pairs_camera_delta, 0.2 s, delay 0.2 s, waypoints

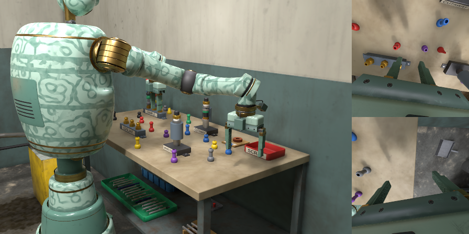R 229 108 1186, 1 97 25, 76 15 -63, 110. L -91 -45 1625, -1 97 25, 54 22 -81, 44. Base. Camera 1347, -1 -97 -25

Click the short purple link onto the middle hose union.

R: position x=+0 y=+0 z=+0 rotation rx=+0.4 ry=-0.3 rz=+0.2 | L: position x=+31 y=+33 z=-18 rotation rx=-0.2 ry=+6.9 rz=+1.3 | base forward=+0 left=+0 turn_left=+0.0
